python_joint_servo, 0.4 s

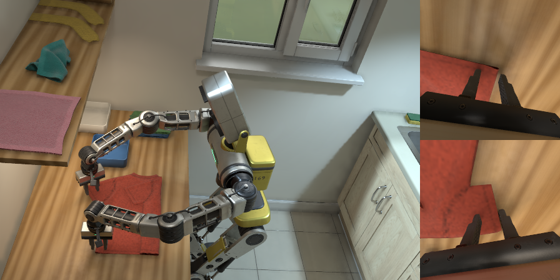R joints 89 6 -110 39 -74 78 -82, 593 -112 809, -3 -1 -100, 92 39 -3, 36. L joints 88 24 -103 58 -83 79 115, 567 182 810, -4 0 -100, 99 -15 -4, 36. Torso joints 339. Base. Camera 541 1187 2226, -24 -73 -64, -97 20 14
right.servo_j([1.551, 0.112, -1.926, 0.679, -1.296, 1.367, -1.432])
right.gripper.move(0.036)
left.servo_j([1.538, 0.414, -1.797, 1.018, -1.447, 1.380, 2.011])
left.gripper.move(0.036)
torso.move(0.339)
base.move(0.000, 0.000, 0.000)

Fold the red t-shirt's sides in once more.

right.servo_j([1.509, 0.076, -1.927, 0.599, -1.299, 1.356, -1.465])
left.servo_j([1.510, 0.403, -1.803, 0.995, -1.452, 1.362, 2.001])
